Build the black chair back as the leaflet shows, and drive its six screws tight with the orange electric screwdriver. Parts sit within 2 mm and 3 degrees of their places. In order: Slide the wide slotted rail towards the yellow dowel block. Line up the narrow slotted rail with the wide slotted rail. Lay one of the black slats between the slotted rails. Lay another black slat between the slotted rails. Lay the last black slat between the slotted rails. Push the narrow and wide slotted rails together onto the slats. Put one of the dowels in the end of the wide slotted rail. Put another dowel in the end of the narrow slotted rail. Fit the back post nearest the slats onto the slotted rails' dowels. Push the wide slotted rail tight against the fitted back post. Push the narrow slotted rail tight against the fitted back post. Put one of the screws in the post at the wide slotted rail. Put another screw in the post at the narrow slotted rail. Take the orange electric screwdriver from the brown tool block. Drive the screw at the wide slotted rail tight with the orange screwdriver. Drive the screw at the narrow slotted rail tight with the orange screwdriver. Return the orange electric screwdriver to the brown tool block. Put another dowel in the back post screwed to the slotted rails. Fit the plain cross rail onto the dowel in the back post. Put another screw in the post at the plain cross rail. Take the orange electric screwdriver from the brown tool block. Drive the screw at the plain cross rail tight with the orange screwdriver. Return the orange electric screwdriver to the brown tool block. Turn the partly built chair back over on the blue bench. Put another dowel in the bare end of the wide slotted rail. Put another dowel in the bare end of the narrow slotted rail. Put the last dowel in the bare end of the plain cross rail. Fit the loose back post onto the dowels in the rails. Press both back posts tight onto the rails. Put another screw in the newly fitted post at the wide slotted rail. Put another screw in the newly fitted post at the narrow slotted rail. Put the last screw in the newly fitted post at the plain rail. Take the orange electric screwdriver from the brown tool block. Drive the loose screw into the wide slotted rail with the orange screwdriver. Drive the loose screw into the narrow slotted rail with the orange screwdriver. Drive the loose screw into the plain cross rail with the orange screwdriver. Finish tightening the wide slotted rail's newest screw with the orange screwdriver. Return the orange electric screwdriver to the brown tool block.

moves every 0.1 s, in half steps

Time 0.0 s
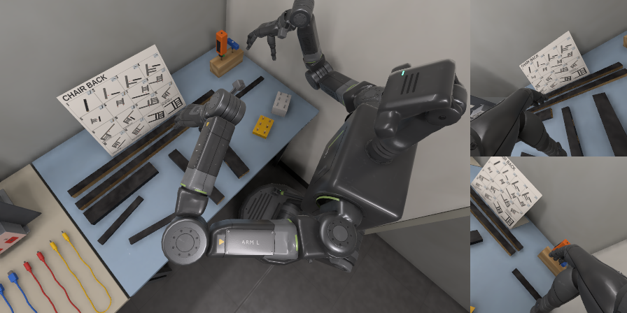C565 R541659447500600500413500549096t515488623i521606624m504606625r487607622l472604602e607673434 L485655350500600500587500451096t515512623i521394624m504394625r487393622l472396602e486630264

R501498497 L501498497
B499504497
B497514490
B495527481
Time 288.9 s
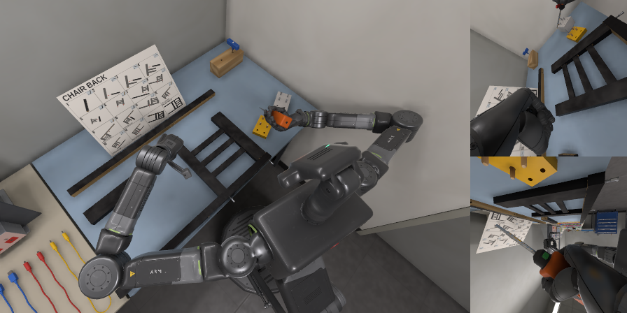C565 R554676385423442528438555443000t516538621i522557623m505542617r487554622l473560608e677666361 L462694346477597511456500410000t521456580i518453624m506457575r490460566l477461560e435663248

B446494421
B446494421
B447494422
B450494425
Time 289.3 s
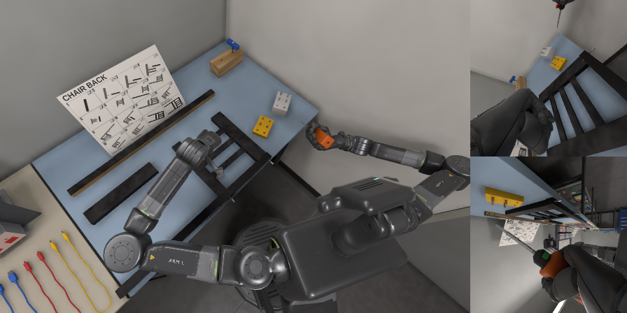C565 R589676370430442543428555457000t516538621i522557623m505542617r487554622l473560608e708666315 L491694350479597516439500421000t521456580i518453624m506457575r490460566l477461560e446663261

B454494431
B458495439
B463495446
B470496457
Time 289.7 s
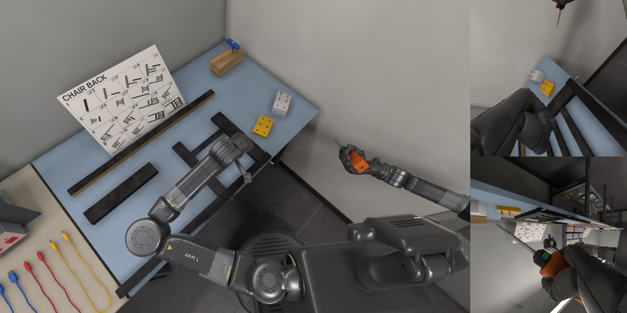C565 R619676348440442556421555472000t516538621i522557623m505542617r487554622l473560608e724666273 L519694348483597520424500434000t521456580i518453624m506457575r490460566l477461560e457663269

B477496467
B485497478
B494499490
Rt499529487m500496497l500495499
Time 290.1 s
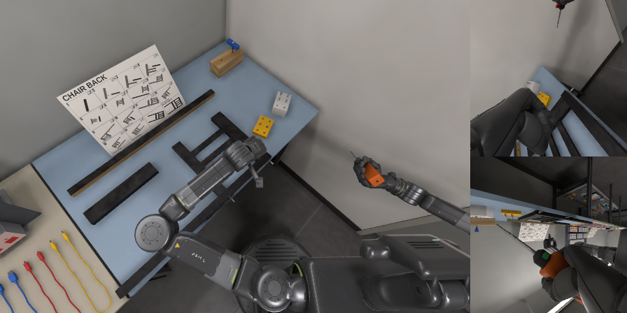C565 R631676336446442561419555480000t516538621i522557623m505542617r487554622l473560608e728666257 L532694345485596521419500441000t521456580i518453624m506457575r490460566l477461560e461663272

hold
hold
Rm500497498l500494499
hold
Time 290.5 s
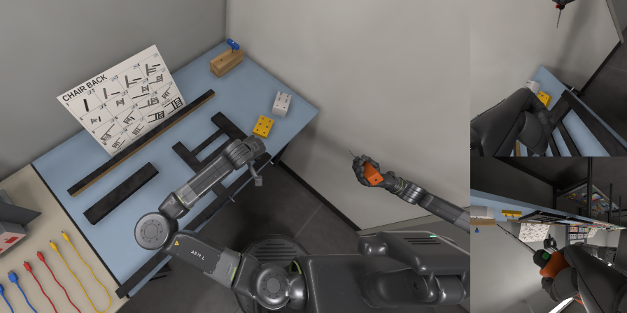C565 R631676337445442561419555479000t516537621i522557623m505542617r487554622l473560608e728666257 L531694346485597521419500441000t521456580i518453624m506457575r490460566l477461560e461663272

hold
hold
hold
R499498503499502498500m500496497l501494499
R499500509502504495500
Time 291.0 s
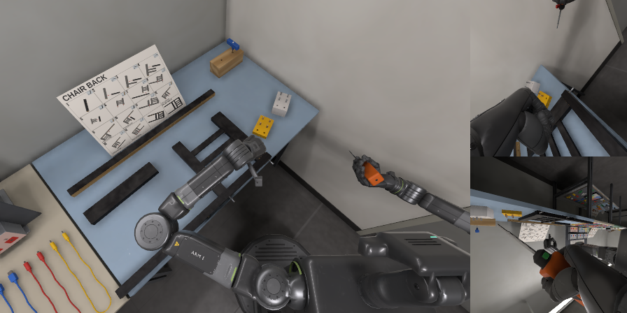C565 R631676337446443561419555480000t516537621i522557623m505542617r487554622l472559608e728666257 L531694345485597521419500441000t521456580i518453624m506457575r490460566l477461560e461663272

R498506522504510490500
R496514538505516481500
R493524552507522474500
R490534562509524464500e488502541
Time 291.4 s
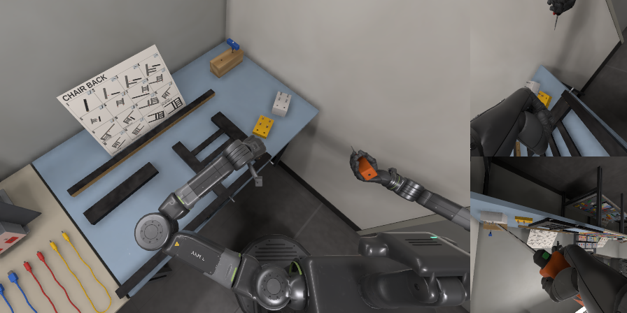C565 R630679343445446564424563488000t516537621i522557623m505541617r487554622l472559608e727667261 L531694345485597521419500441000t521456580i518453624m506457575r490460566l477461560e461663272

R486546563508520456500e482498552
R483550554508514454500e479490556
R484548541505508459500e481490549
R482546526505504464500e484494541
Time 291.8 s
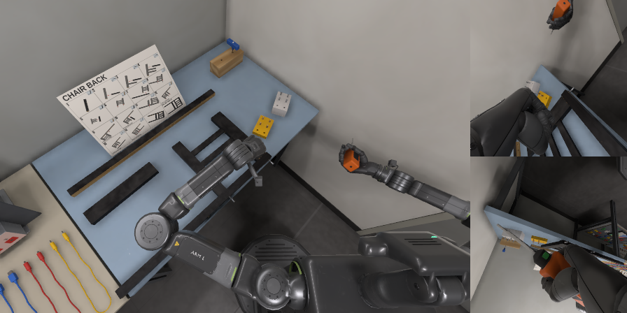C565 R627691357438460568448585503000t516537621i522557623m505541617r487554622l472559608e723666272 L531694345485597521419500441000t521456580i518453624m506457575r490460566l477461560e461663272

R484540519505500468500t499530486i498485495l501493498e481502533
R479536513504496473500e485514527
R476540510503494471500e484530526
R474542504503490471500e485540521
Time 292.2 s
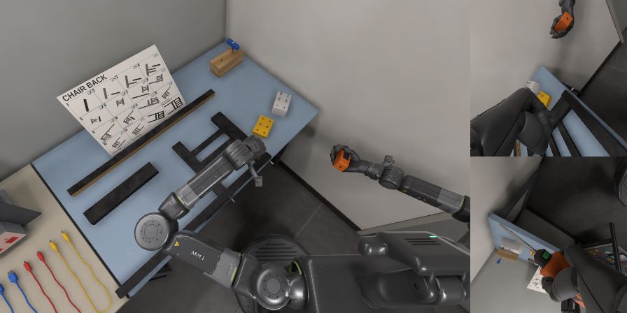C565 R623700360430471566466594505000t516538621i519558623m505541617r487554622l472557607e720669278 L531694345485597521419500441000t521456580i518453624m506457575r490460566l477461560e461663272

R475544501503488471500e484542519
R473542496506484472500e482536520
R474536493506484476500e483530517
R482526492504488483500e488520513
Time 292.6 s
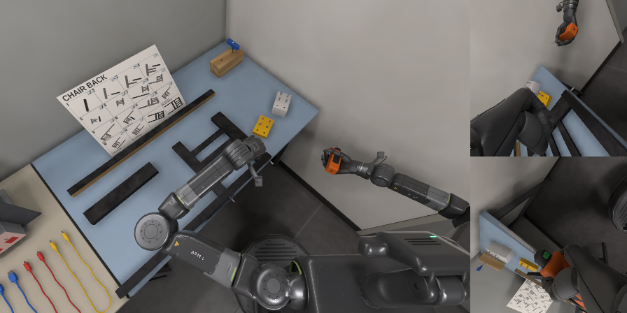C565 R617710360420484557485599507000t516538621i519558623m505541617r487554622l471556607e717677282 L531694345485597521419500441000t521456580i518453624m506457575r490460566l477461560e461662272

R488514492502492488500e494512507
R494504496e497504503
Ri501483494m500496497l503495499e499498503
hold
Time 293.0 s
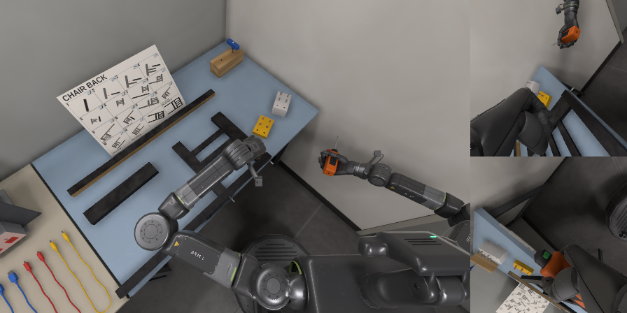C565 R615712359417487554489599507000t516538621i519558623m505541617r487554622l472557607e716679283 L531694345485597521419500441000t521456580i518453624m506457575r490460566l477461560e461662272

hold
hold
R501496497
R503496497
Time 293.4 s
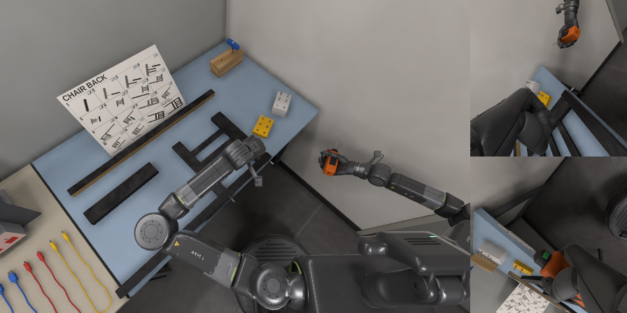C565 R615712359417487554489599507000t516538621i521558623m505541617r487554622l472557608e716679283 L531694345485597521419500441000t521456580i518453624m506457575r490460566l477461560e461663272

R503496497t498530486i499484495l503494498
hold
hold
R493500488502490499500 L491508516500498494500
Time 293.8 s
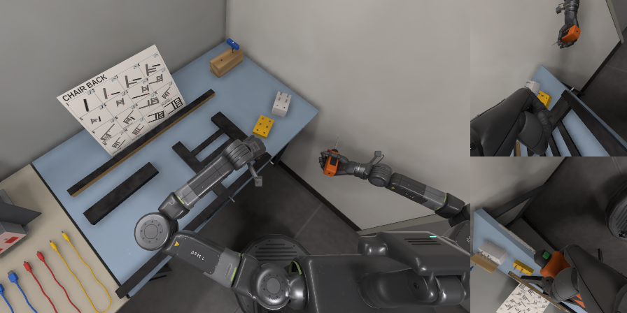C565 R616712359417487554489599507000t516538621i519559624m505541617r487554622l472557607e716679282 L531694346485597521419500441000t521456580i518453624m506457575r490460566l477461560e461663272

R487504477501480497500i501482493l503496499 L484518536499496487500
R480508467500472496500 L475530557498496479500
R475512458502466495500 L470536570499494475500
R473512455503464497500i498485495m500496496 L464540577499494475500
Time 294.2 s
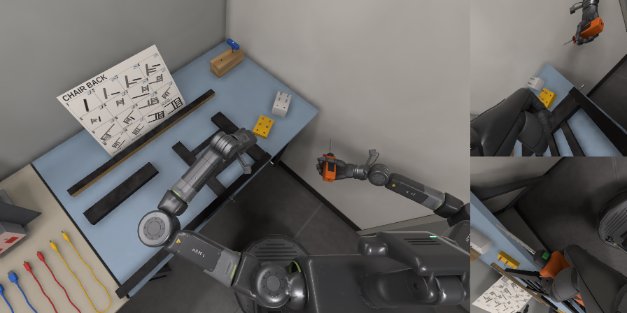C565 R611715351407488535490599507000t516538621i522557623m505541617r487554622l473558608e716679283 L526702359500598519422511438000t521456580i518453624m506457575r490460566l477461560e462666273

R473510455503462497500 L464540577499494475500
R471510455503462497500 L466540576498492473500
R471512455505462496500 L466540576500492472500
R471512454504462494500 L466540576500492474500e527530541
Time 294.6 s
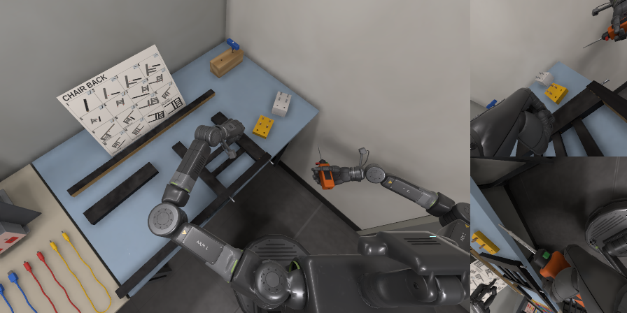C565 R605718342401490511491599506000t516538621i519558623m505542616r487554622l472557608e713684284 L521709373516597517428523435000t521456580i518453624m506457575r490460566l477461560e466673279

R471510455503462497500 L470538570499494477500
R471512455503462497500 L478528552500494483500
R471512454502462495500e474508527 L485518534499496487500
R469510454504464494500e471506531 L493506516
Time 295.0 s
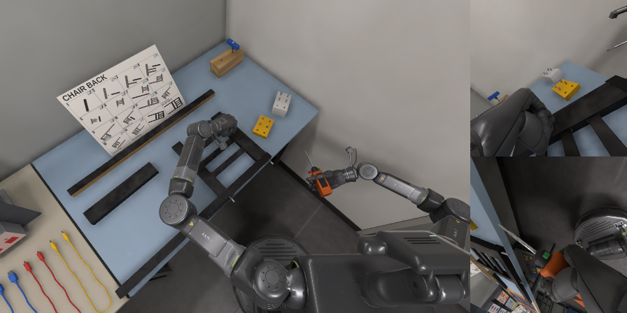C565 R599721332402493484492599506000t516538621i519558623m505542616r487554622l472557608e709688289 L516716385529594516434532432000t521456580i518453624m506457575r490460566l477461560e471678286

R470512456504464494500e469508532
R470514456502462495500e466512533 L501498497
R469510454503462497500e462510534
R469512454505462496500e459508533
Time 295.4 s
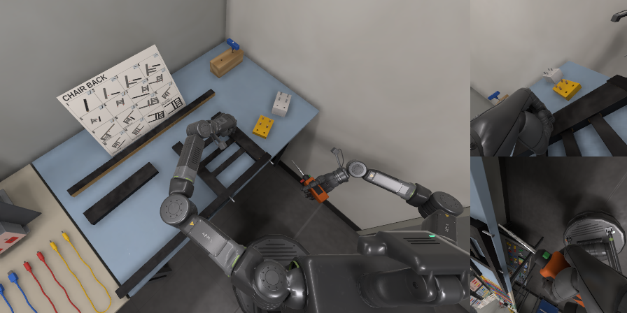C565 R591725321411496455493600506000t516538621i519558623m505542616r487554622l472557608e702690295 L516716386530594517435533432000t521456580i518453624m506457575r490460566l477461560e472679287

R469512459504464494500
R467512470502470495500
R465512484503476497500 L501498497
R470510501
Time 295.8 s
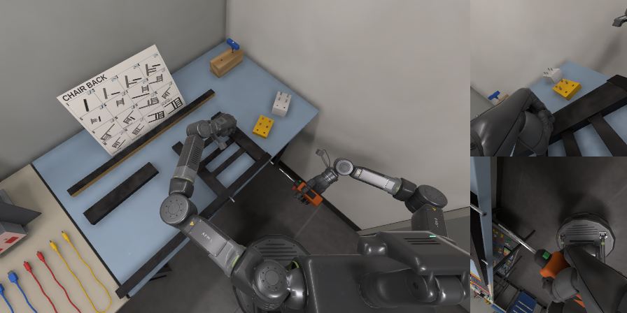C565 R585728315422499438494600507000t516538621i519558623m505542616r487554622l472557608e693692302 L516716386529594517435533432000t521456580i518453624m506457575r490460566l477461560e472679287

R480506510501496497500
R490500508
hold
Rm500496498l502496499
hold
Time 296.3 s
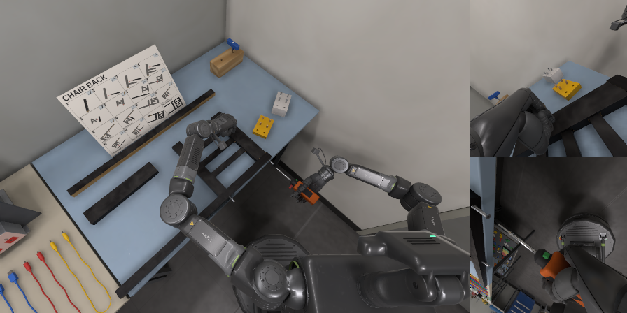C565 R582729317422500437495600507000t516538621i519558623m505542617r487554622l472557608e689693304 L516716386529594517435533432000t521456580i518453624m506457575r490460566l477461560e472679287

hold
R502498499
L504496499
hold
hold
L504496499
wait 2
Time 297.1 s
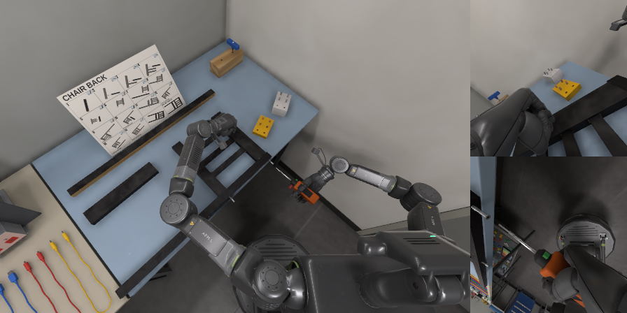C565 R582729317422500437495600507000t516538621i519558623m505541617r487554622l472557608e689693304 L516716386529594517434533432000t521456580i518453624m506457575r490460566l477461560e472679287

R498498501503500501500 L502514499
R493498505503502503500 L504530499
R490498508503502503500 L504532499
R491498510503502503500 L502520499
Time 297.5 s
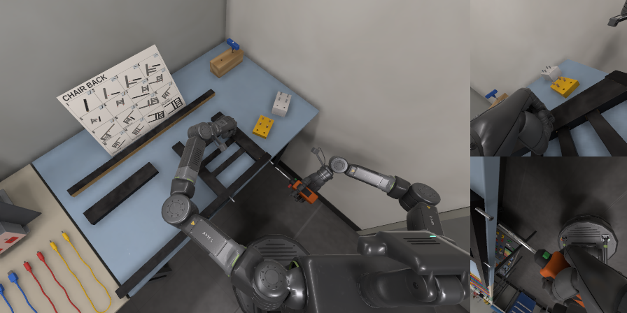C565 R581729318422499438493599508000t516538621i519558623m505541617r487554622l472557608e688693304 L516721386530594517435533432000t521456580i518453624m506457575r490460566l477461560e473681287

R492498507 L503516497
R494498507503502501500 L504514494
L506516493
R500498500502502499500 L507522491
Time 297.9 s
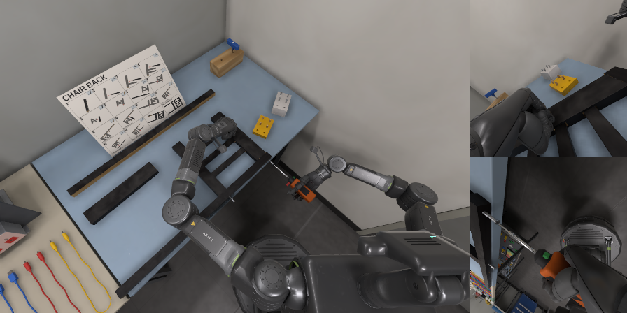C565 R579729320421499439491599510000t516538621i519558623m505541617r487554622l472557608e687694305 L516723386530594518435534432000t521456580i518452624m506457575r490460566l477461560e473682287

L509530490
L511536489
L511538489
Li499500500
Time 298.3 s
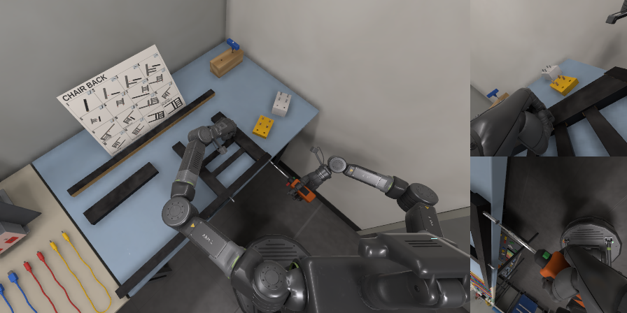C565 R579729320421499439492599510000t516538621i519558623m505541617r487554622l472557608e687694305 L516723386531593520436535432000t521456580i517452625m506457575r490460566l477461560e473683286

Li500501500
Rt497530485l502496499
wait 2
R501498504
R502498506
Li500502499
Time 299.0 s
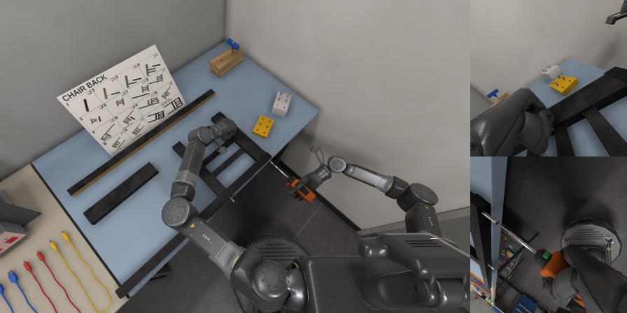C565 R579729320421499439492599510000t516538621i519558623m505541617r487554622l472557608e686694305 L516723386531593520436536432000t521456580i517451625m506457575r490460566l477461560e472683286

hold
hold
L511542489i500501500
L510548487i500502499
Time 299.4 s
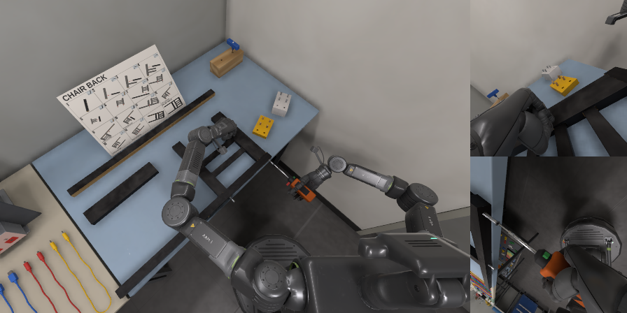C565 R580729320421499439492599510000t516538621i519558623m505541617r487554622l472557608e686694305 L517723386531593520436536432000t521456580i517451625m506457575r490460566l477461560e472683286

L508552488i500501500
L510556487i500503499
L511556489
Li501505498
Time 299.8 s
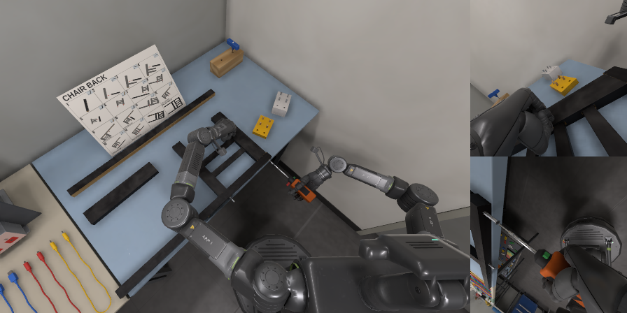C565 R580729320421500439492599510000t516538621i519558623m505541617r487554622l472557608e686694305 L516724385531593521436537432000t521456580i517449625m506457575r490460566l477461560e472684285

hold
Li501506498
Li501505498
Li501508497
R500500504 Li501506498
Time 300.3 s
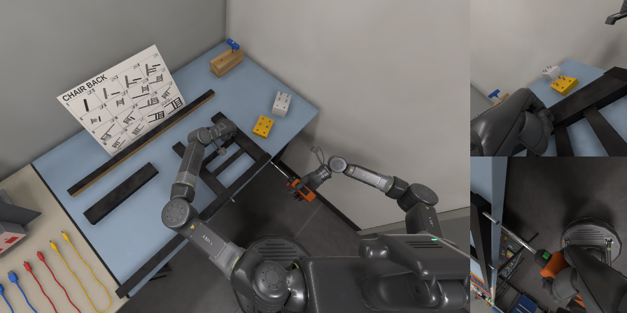C565 R580729320421499439492599510000t516538621i519558623m505541617r487554622l472557608e686694305 L516723385531593521436537432000t521456580i517450625m506457575r490460566l477461560e472684285

R498500505
Li501506498
Li501507498
hold
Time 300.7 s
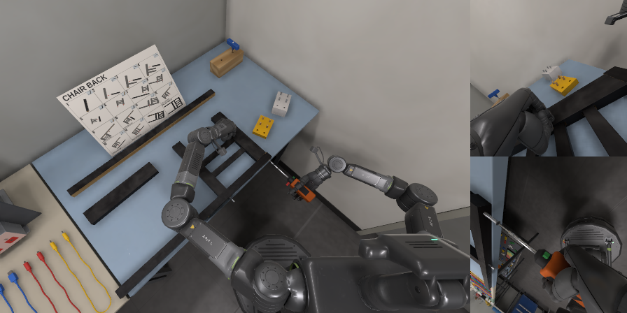C565 R579729320421499439492599510000t516538621i519558623m505541617r487554622l472557608e686694305 L516724385531593521436537432000t521456580i517450625m506457575r490460566l477461560e472684285

hold
Ri501483494m500495496 L508558488i501505498
R503500503 L507560486
L507562486
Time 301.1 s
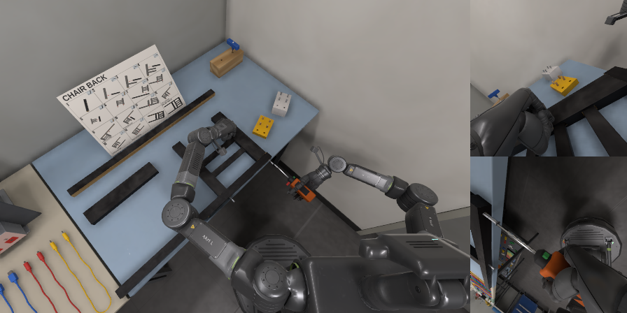C565 R580729320421500439492599510000t516538621i521558623m505541617r487554622l472558608e686694305 L516724386532593521436537432000t521456580i517451625m506457575r490460566l477461560e472684286

R501500502i499485495
hold
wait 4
R499500503
R497502503
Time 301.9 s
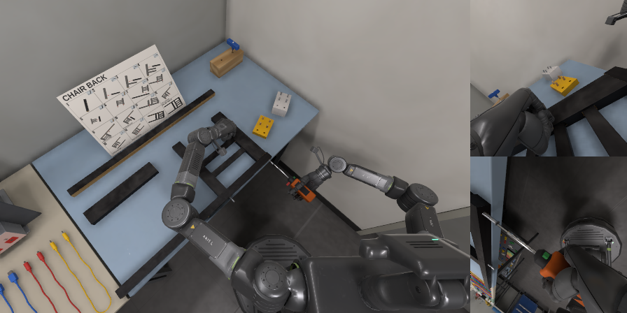C565 R580730320421499439492599510000t516538621i521558623m505541617r487554622l472558608e686694305 L516724386532592521437537432000t521456580i517451625m506457575r490460566l477461560e472684285

hold
R499502503
hold
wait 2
R498500505
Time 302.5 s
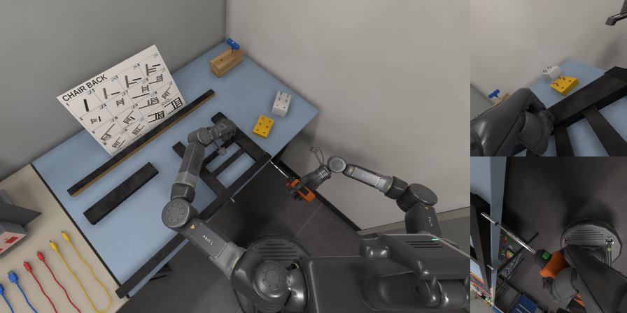C565 R579730320421499439492599510000t516538621i521558623m505541617r487554622l472558608e686694305 L516724386532592521437537432000t521456580i517451625m506457575r490460566l477461560e472684285

R495498509
R494498511
R496496510
hold
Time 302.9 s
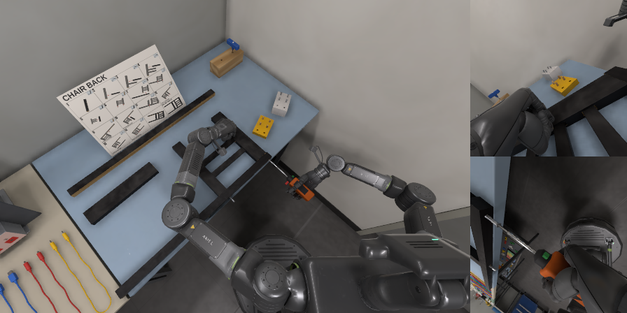C565 R578730321421499439492599510000t516538621i521558623m505541617r487554622l472558608e685694306 L516724386532592521437537432000t521456580i517451625m506457575r490460566l477461560e472684285

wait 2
Li501504498
Rm500496497
R499500503 Li500503499
hold
Li500502499
hold
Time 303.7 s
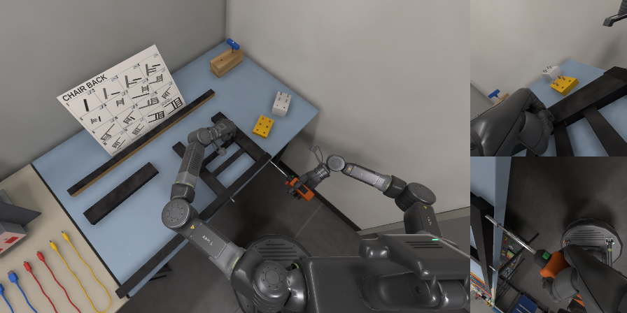C565 R578730321421500439492599510000t516538621i521558623m505541617r487554622l472558608e685694306 L516724385532592521436537432000t521456580i517450625m506457575r490460566l477461560e472684285

hold
R498502505
R493500509 Li500502499
R490500513
R491498514
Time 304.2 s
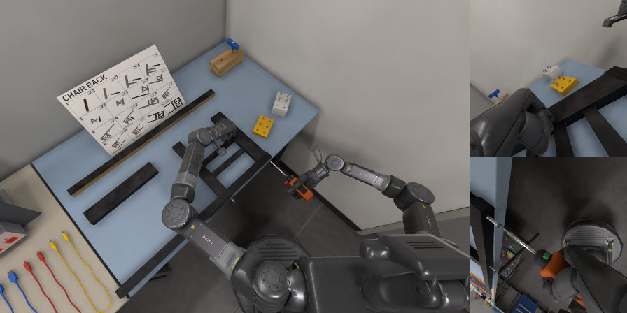C565 R578730322421499439492599510000t515538621i521558623m505541617r487554622l472558608e684695306 L516724385531593521437537432000t521456580i517450625m506457575r490460566l477461560e472684285

R491498514 Li500502499
Li500502499
Rt506535481i499481492m500502503l501500501 Li500501499
hold
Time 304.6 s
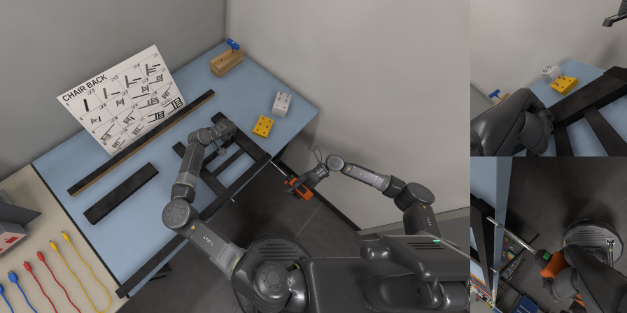C565 R577730322420500440492599510000t515539621i518557622m505542618r487554622l471560608e684695306 L516724385531593521437537432000t521456580i517450625m506457575r490460566l477461560e472684285

R493498514
Rt505533482i503483494m500499500l503497500
R493500514
Li500501499
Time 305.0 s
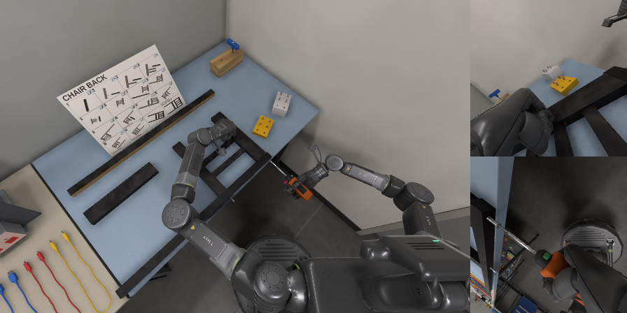C565 R577730322420500440492599511000t516539621i521556622m505543619r487554622l472562609e683695306 L516724385531593521437537432000t521456580i517450625m506457575r490460566l477461560e472684285

Rt505534481i499483493m500500501l502497499
hold
R493496514501498502500
hold
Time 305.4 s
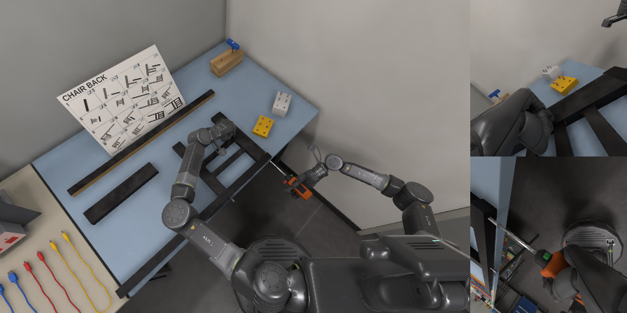C565 R576730323420501439492599511000t516539620i520556621m505544619r487554622l472561609e683694307 L516724385531593521437537432000t521456580i517450625m506457575r490460566l477461560e472684285

R494498513t505533482i500484494m500499499l500498500
R493498514
hold
R494498513 Li500500499
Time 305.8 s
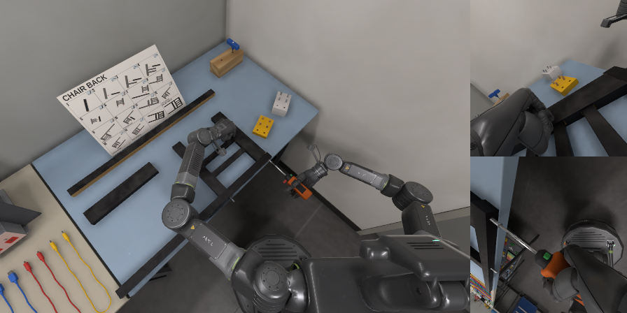C565 R576730323420501439492599512000t515539620i519556621m505543619r487554622l471562609e682694307 L516724385531593521437537432000t521456580i517450625m506457575r490460566l477461560e472684285

hold
hold
hold
hold
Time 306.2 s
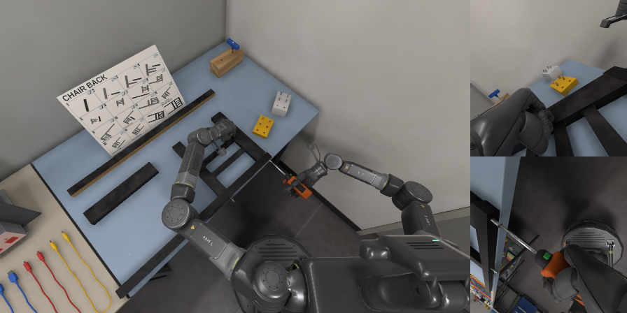C565 R576730324421501439492599512000t515539620i519556621m505543619r487554622l471562609e682694307 L516724385532592521437537432000t521456580i517450625m506457575r490460566l477461560e472684285

hold
hold
R495500509
R494500511
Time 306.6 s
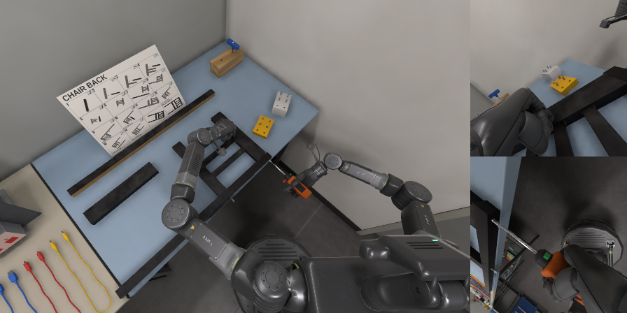C565 R576730324421501439492599512000t515540620i519556621m505544619r487554622l471562609e682694307 L516724385531592521437537432000t521456580i517450625m506457575r490460566l477461560e472684285

R494498511
R492498512
Li500499500
R493498514
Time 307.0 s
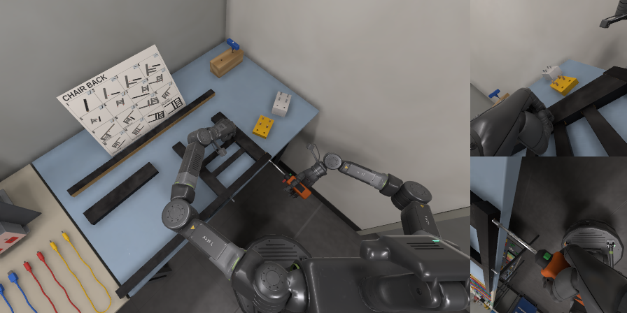C565 R575730324420501439492599512000t515540620i519556621m505544619r487554622l471562609e681694308 L516724385531593521437537432000t521456580i517449625m506457575r490460566l477461560e472684285

hold
L510560492
R493498514
Li500500499
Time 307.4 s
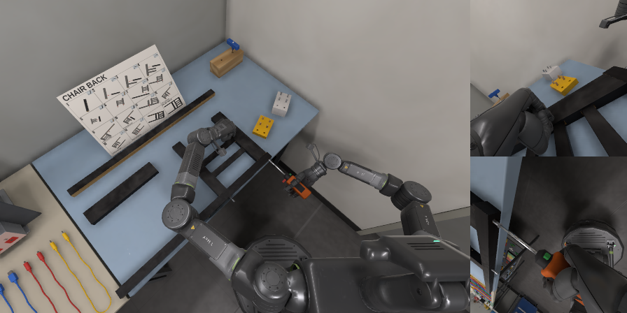C565 R575730324420501440493599512000t515540620i519556621m505544619r487554622l471562609e681694308 L516724385531593521437537432000t521456580i517449625m506457575r490460566l477461560e472684285

R493498514
hold
Rt504532482i501483494m500498499l502497500
R493498514
